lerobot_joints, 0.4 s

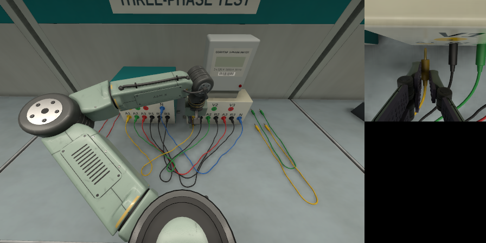R joints -59 107 76 126 -101 -86 -69, 639 -53 65, 21 0 -98, -1 -100 0, 11. Torso joints 596. Base. Head 0 46. Camera 237 0 487, 70 0 -72, 0 -100 0
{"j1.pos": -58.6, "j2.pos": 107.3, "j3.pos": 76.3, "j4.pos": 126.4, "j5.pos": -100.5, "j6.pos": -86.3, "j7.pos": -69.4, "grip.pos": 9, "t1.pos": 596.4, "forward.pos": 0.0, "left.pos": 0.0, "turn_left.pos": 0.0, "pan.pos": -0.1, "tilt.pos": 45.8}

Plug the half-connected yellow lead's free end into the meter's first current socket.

{"j1.pos": -57.2, "j2.pos": 107.0, "j3.pos": 77.2, "j4.pos": 123.7, "j5.pos": -99.8, "j6.pos": -86.5, "j7.pos": -68.0, "grip.pos": 0, "t1.pos": 596.4, "forward.pos": 0.1, "left.pos": 0.0, "turn_left.pos": 0.0, "pan.pos": -0.1, "tilt.pos": 45.8}
